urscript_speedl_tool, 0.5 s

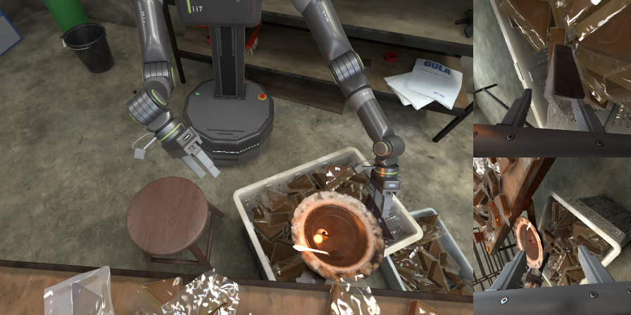R -83 565 307, 60 66 -46, -54 75 38, 71. L 458 805 298, 4 75 -66, 14 65 75, 56. Camera 1324, -1 85 53, 100 1 0

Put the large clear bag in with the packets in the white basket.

speedl(in_tool([0.000, 0.001, -0.002, 0.00, 0.00, 0.00]), a=5) # right
rq_move(90) # right
speedl(in_tool([0.000, 0.003, -0.034, 0.00, 0.00, 0.00]), a=5) # left
rq_move(126) # left
